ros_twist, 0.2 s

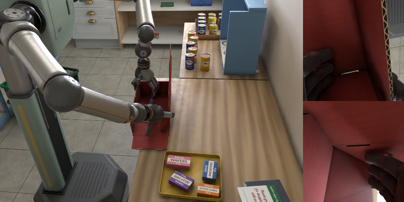R 537 -77 837, 38 73 -57, -92 34 -17, 49, tips 0 -37 145, 23 25 143, 0 30 147, -23 30 147. L 424 99 827, -3 2 -100, -96 26 3, 64, tips 0 42 145, 23 -40 147, 0 -39 146, -23 -41 146. Base. Camera 647 -1095 1642, -13 80 -58, 99 12 -5

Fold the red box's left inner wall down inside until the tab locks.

right_twist: {linear: {x: 0.000, y: 0.000, z: 0.000}, angular: {x: 0.00, y: 0.00, z: 0.00}}
right_gripper: {position: 0.047}
right_thumb: {thumb_x: 0.000, thumb_y: 0.000, thumb_z: 0.000}
right_index: {index_x: 0.000, index_y: 0.000, index_z: 0.000}
right_middle: {middle_x: 0.000, middle_y: 0.000, middle_z: 0.000}
right_ring: {ring_x: 0.000, ring_y: 0.000, ring_z: 0.000}
left_twist: {linear: {x: 0.000, y: 0.000, z: 0.000}, angular: {x: 0.00, y: 0.00, z: 0.00}}
left_gripper: {position: 0.063}
left_thumb: {thumb_x: 0.000, thumb_y: 0.000, thumb_z: 0.000}
left_index: {index_x: 0.000, index_y: 0.000, index_z: 0.000}
left_middle: {middle_x: 0.000, middle_y: 0.000, middle_z: 0.000}
left_ring: {ring_x: 0.000, ring_y: 0.006, ring_z: 0.002}
cmd_vel: {linear: {x: 0.000, y: 0.000}, angular: {z: 0.00}}
